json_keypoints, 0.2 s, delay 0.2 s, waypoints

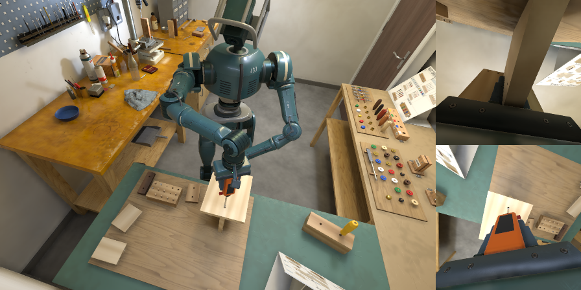R 593 -126 337, 3 -2 -100, 13 -99 2, 42. L 498 -86 114, 92 -39 3, 39 92 0, 18. Base. Camera 976 -255 978, -66 14 -74, 15 99 5
{"right": {"points": [590.3, -124.5, 456.7, 589.6, -95.8, 336.1, 597.3, -157.1, 337.3]}, "left": {"points": [387.4, -39.0, 111.1, 505.3, -68.4, 114.4, 490.4, -103.3, 114.3]}, "base": [0.0, 0.0, 0.000]}

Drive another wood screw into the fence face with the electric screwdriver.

{"right": {"points": [592.6, -125.8, 435.5, 590.4, -100.7, 315.3, 596.5, -152.2, 315.7]}, "left": {"points": [387.0, -39.0, 112.4, 501.4, -76.5, 115.0, 493.2, -95.8, 115.0]}, "base": [0.0, -0.1, 0.000]}
